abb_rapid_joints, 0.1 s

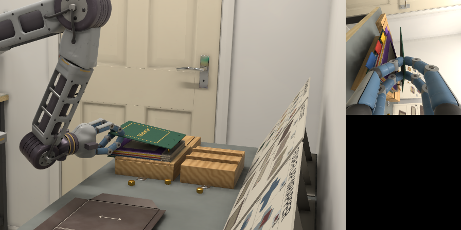R joints 89 64 140 -63 -102 -16, 482 -399 931, 88 -48 1, -6 -8 100, 0, tips 18 -5 145, 18 7 146, -18 6 146, -18 -6 145. Torso joints 461. Camera -889 -939 1304, 94 26 -21, 27 -96 4
MoveAbsJ [89.2,64.4,140.2,-63.3,-102.3,-16.3], vmax, fine, tool0;
g_MoveTo 0.0;
Set_thumb [18.2,-4.7,145.5];
Set_index [18.4,7.3,145.8];
Set_middle [-18.4,6.4,145.9];
Set_ring [-18.4,-5.5,145.2];
Set_torso [460.6];

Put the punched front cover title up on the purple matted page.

MoveAbsJ [89.3,64.6,140.0,-63.3,-102.0,-15.5], vmax, fine, tool0;
Set_thumb [18.2,22.8,127.0];
Set_index [18.4,-33.6,112.9];
Set_middle [-18.4,-34.6,114.9];
Set_ring [-18.4,32.4,115.4];
